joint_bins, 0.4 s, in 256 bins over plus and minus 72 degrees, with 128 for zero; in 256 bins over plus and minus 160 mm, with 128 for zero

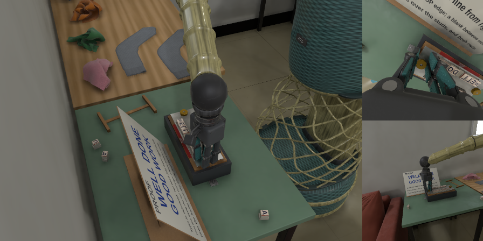R joints 109 -7 70 75 115 75 62, 712 316 86, 0 0 -100, 23 -97 0, 24. Torso joints 486. Camera 973 863 822, -24 -67 -70, -94 35 -2

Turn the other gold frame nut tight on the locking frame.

125 128 132 127 124 131 95 91 128
